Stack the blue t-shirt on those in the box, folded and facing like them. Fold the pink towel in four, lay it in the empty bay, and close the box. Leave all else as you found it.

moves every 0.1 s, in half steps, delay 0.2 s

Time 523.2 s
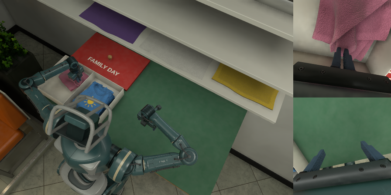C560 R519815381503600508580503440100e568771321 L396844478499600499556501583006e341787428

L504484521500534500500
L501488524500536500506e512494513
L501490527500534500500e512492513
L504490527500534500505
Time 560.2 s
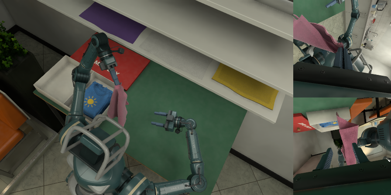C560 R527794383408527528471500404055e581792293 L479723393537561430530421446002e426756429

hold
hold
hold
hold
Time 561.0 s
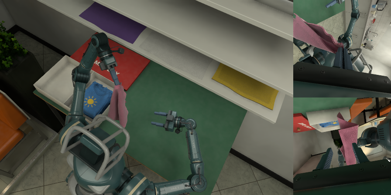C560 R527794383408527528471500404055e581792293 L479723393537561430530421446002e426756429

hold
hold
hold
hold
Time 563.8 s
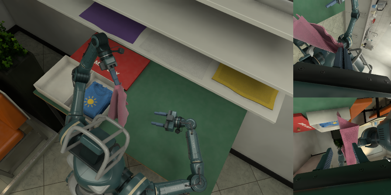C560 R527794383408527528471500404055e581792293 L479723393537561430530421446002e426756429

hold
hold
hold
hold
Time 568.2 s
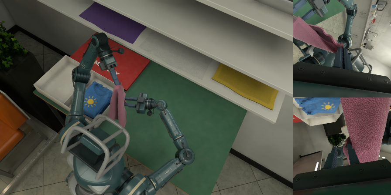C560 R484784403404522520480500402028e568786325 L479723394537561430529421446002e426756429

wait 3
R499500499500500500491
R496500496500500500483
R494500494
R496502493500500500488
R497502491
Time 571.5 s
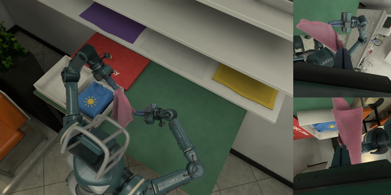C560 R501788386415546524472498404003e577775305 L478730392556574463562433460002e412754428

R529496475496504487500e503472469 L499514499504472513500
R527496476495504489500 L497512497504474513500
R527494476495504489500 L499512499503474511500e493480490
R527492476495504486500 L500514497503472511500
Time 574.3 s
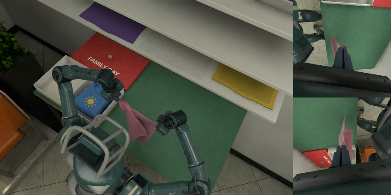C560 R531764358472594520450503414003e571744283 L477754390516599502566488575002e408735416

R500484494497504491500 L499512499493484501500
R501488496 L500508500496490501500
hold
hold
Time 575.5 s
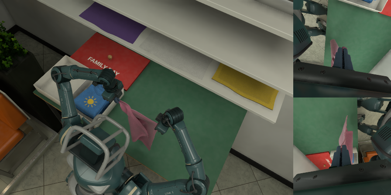C560 R531758356481597517447505415003e568739284 L477758390515599497553495585002e407736416

hold
hold
hold
hold
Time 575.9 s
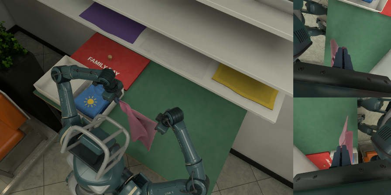C560 R531758356481597517447505415003e568739284 L477758390515599497553495585002e406736416

hold
hold
hold
hold
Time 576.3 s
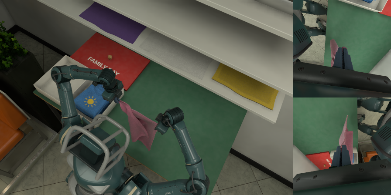C560 R531758356481597517447505415003e568739284 L477758390515599497553495585002e406736416

hold
R499486501504500496500e490488496 L501504501
R496474507509500492500 L504508501499498499500
R491460514513502490500 L507514502497500497500
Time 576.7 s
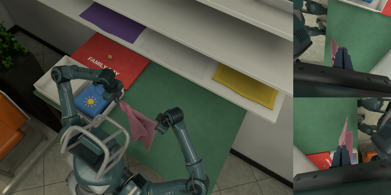C560 R531758356481597517447505415003e568739284 L477758390515599497553495585002e407736416

R490450518516502488500 L511522503497500494500
R487446521519500485500 L516528502496500493500
R483446522520500486500 L514532500496500493500
R480448525520502486500 L520538500495500491500
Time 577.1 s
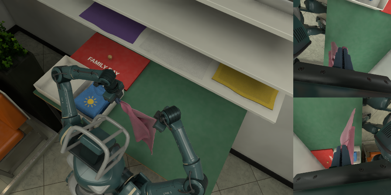C560 R530751359488596526448516416003e564734284 L479761390517598495553495585002e406738417

R480452528519502485500 L524542499492500489500e491520511
R475454529517502483500 L527546496492500489500
R474456528516502485500 L527548493493500487500
R480462525517502486500e469474502 L524548493492500486500
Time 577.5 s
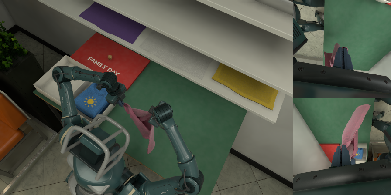C560 R526740364498592539450533420003e558728286 L483769390523597491553495585002e405742420

R487468521517502486500 L521542496490500484510
R493478510513502490500 L511528497493500490500
L504516499496500496518
R500500500 L504506499
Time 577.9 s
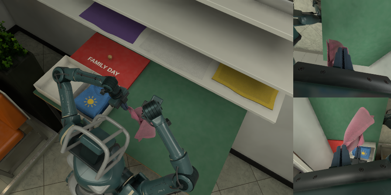C560 R521732370509587549453547425003e551723288 L489778389534593485552495585006e403748423

L503504500499500499515
L497500503496502493500
R500498500 L490494504493502487509
L479488512489500483500
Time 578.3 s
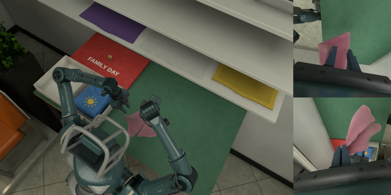C560 R521731370511585551454550427003e551722287 L490781388536592483552496585033e402750424

L469486519486500477500
L466488522485502476500
L467494521485502476500
L469498519485502476500
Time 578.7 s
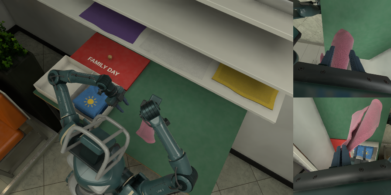C560 R521730370511585551454550427003e551722287 L486779391547585476552495585042e392758424

L469500519485502476500
L473502518488502479500
L477506514489500483500
L484506510490500487500
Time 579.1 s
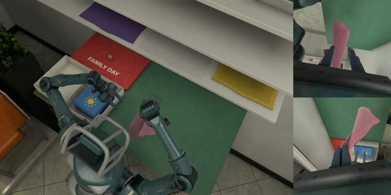C560 R521730370511585551454550427003e551722287 L479778395561571466552495585042e377771420

L490504507495500491500
L496502504
hold
hold
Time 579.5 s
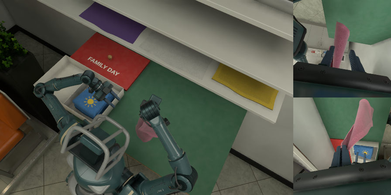C560 R521730370511585551454550427003e551722287 L475779398569562462552495585042e370778415

hold
hold
hold
hold
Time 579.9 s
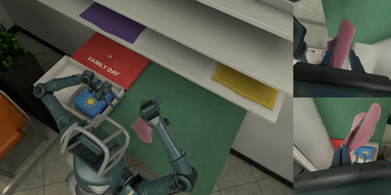C560 R521730370511585551454550427003e551722287 L475779398569562462552495585042e370778415

hold
hold
hold
hold
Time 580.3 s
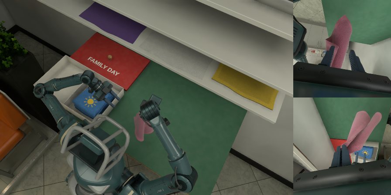C560 R521730370511585551454550427003e551722287 L475779398569562462552495585042e370778415

hold
hold
hold
hold
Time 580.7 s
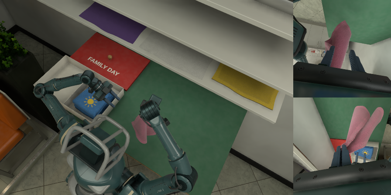C560 R521730370511585551454550427003e551722287 L475779398569562462552495585042e370778415

hold
hold
hold
hold
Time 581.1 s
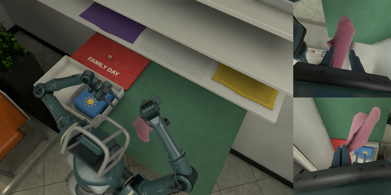C560 R521730370511585551454550427003e551722287 L475779398569562462552495585042e370778415

hold
hold
hold
hold
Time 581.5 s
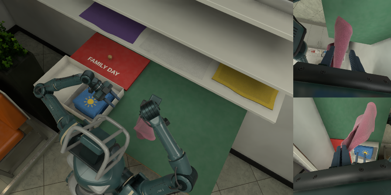C560 R521730370511585551454550427003e551722287 L475779398569562462552495585042e370778415

hold
hold
hold
hold
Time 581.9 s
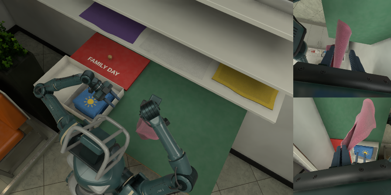C560 R521730370511585551454550427003e551722287 L475779398569562462552495585042e370778415

hold
hold
hold
hold
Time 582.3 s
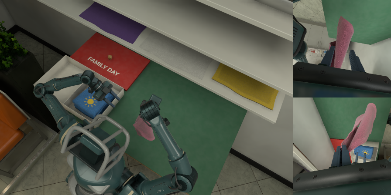C560 R521730370511585551454550427003e551722287 L475779398569562462552495585042e370778415

hold
hold
hold
hold
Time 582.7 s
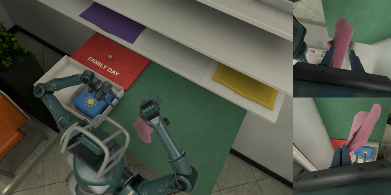C560 R521730370511585551454550427003e551722287 L475779398569562462552495585042e370778415

hold
hold
hold
hold
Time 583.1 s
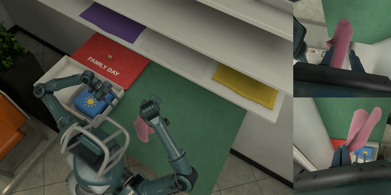C560 R521730370511585551454550427003e551722287 L475779398569562462552495585042e370778415

hold
hold
hold
hold
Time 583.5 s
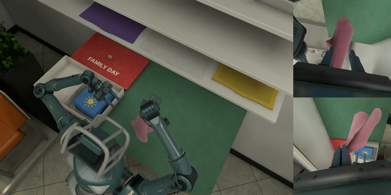C560 R521730370511585551454550427003e551722287 L475779398569562462552495585042e370778415

hold
hold
hold
hold
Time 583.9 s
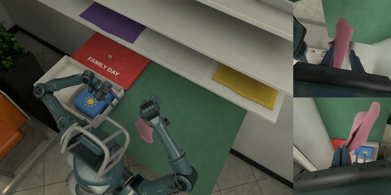C560 R521730370511585551454550427003e551722287 L475779398569562462552495585042e370778415

hold
hold
hold
hold
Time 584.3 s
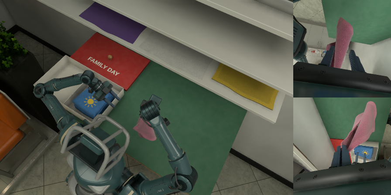C560 R521730370511585551454550427003e551722287 L475779398569562462552495585042e370778415

hold
hold
hold
hold
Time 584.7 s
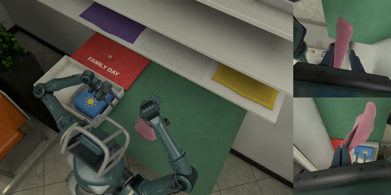C560 R521730370511585551454550427003e551722287 L475779398569562462552495585042e370778415

hold
hold
hold
hold
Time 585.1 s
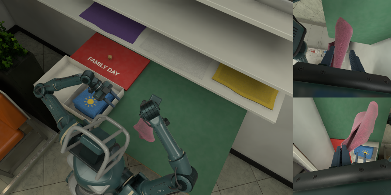C560 R521730370511585551454550427003e551722287 L475779398569562462552495585042e370778415

hold
hold
hold
hold
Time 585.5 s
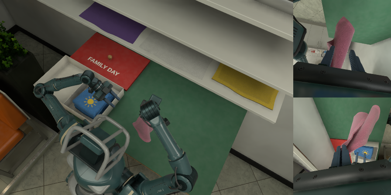C560 R521730370511585551454550427003e551722287 L475779398569562462552495585042e370778415

hold
hold
hold
hold
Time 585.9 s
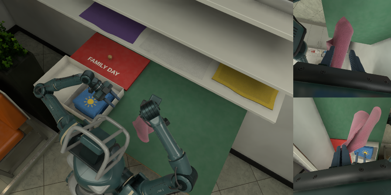C560 R521730370511585551454550427003e551722287 L475779398569562462552495585042e370778415

hold
hold
hold
hold
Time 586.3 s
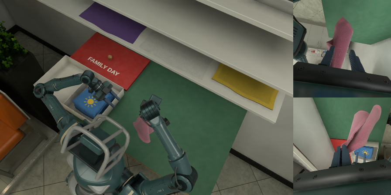C560 R521730370511585551454550427003e551722287 L475779398569562462552495585042e370778415

hold
hold
hold
hold
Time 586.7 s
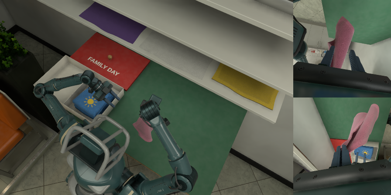C560 R521730370511585551454550427003e551722287 L475779398569562462552495585042e370778415

hold
hold
hold
hold
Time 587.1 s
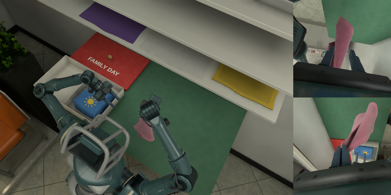C560 R521730370511585551454550427003e551722287 L475779398569562462552495585042e370778415

hold
hold
hold
hold
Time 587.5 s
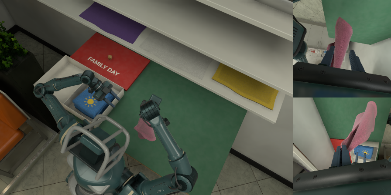C560 R521730370511585551454550427003e551722287 L475779398569562462552495585042e370778415

hold
hold
hold
hold
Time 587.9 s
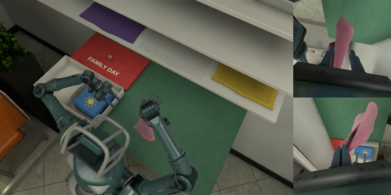C560 R521730370511585551454550427003e551722287 L475779398569562462552495585042e370778415

hold
hold
hold
hold
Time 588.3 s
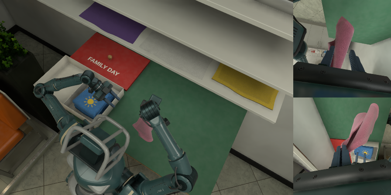C560 R521730370511585551454550427003e551722287 L475779398569562462552495585042e370778415

hold
hold
hold
hold
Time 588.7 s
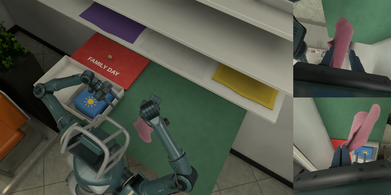C560 R521730370511585551454550427003e551722287 L475779398569562462552495585042e370778415

hold
hold
hold
hold
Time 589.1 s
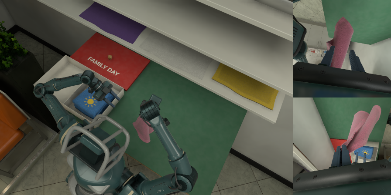C560 R521730370511585551454550427003e551722287 L475779398569562462552495585042e370778415

hold
hold
hold
hold
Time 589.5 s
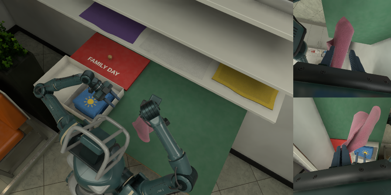C560 R521730370511585551454550427003e551722287 L475779398569562462552495585042e370778415

hold
hold
hold
hold
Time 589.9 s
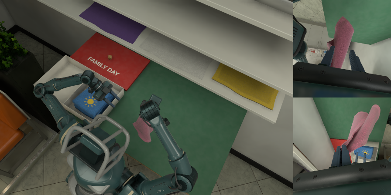C560 R521730370511585551454550427003e551722287 L475779398569562462552495585042e370778415

hold
hold
hold
hold
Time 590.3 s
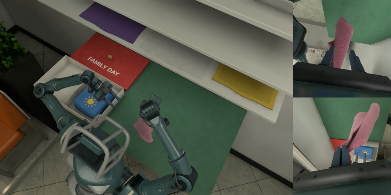C560 R521730370511585551454550427003e551722287 L475779398569562462552495585042e370778415

hold
hold
hold
hold
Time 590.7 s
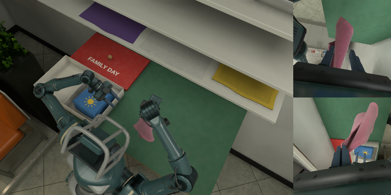C560 R521730370511585551454550427003e551722287 L475779398569562462552495585042e370778415

hold
L499500499499502499500
L501502496496504496500
L504506490492506491500
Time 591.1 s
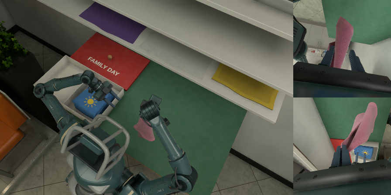C560 R521730370511585551454550427003e551722287 L475779398569562462552495585042e370778415

L509508483488508487500
L513510476482512484500
L516510473481514483500
L520512472482514481497
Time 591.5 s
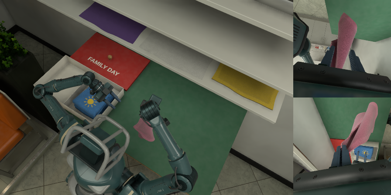C560 R521730370511585551454550427003e551722287 L476780395571553454556497583042e368780414

L523510469482514481500
L523510466482514481496
L525510465483512483500
L528510465486510486500
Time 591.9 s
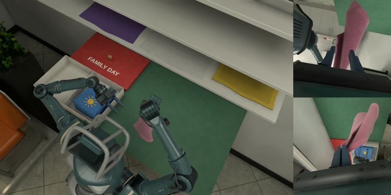C560 R521730370511585551454550427003e551722287 L481783388571536440565500576037e369781415

L533512462492506491500
L537514461497502497497e534482523
R500500500 L535512464
L530508471
